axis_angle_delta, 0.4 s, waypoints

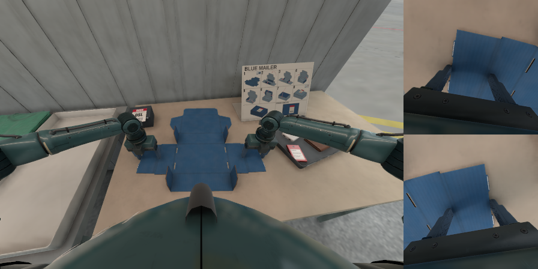R 466 -239 15, -1 6 -100, 1 -100 -6, 81. L 460 242 15, 1 -5 -100, 1 -100 5, 81. Base. Head 0 47. Camera 109 0 538, 68 0 -73, 0 -100 0

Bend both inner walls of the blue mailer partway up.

right position: 0.0 1.0 2.0; rotation: 0.96 0.15 0.25 1.1; gripper: 8.0
left position: 0.0 -1.0 2.0; rotation: -0.99 0.04 -0.12 0.9; gripper: 8.0
base: 0.0 0.0 0.0
head: -0.6 -0.8
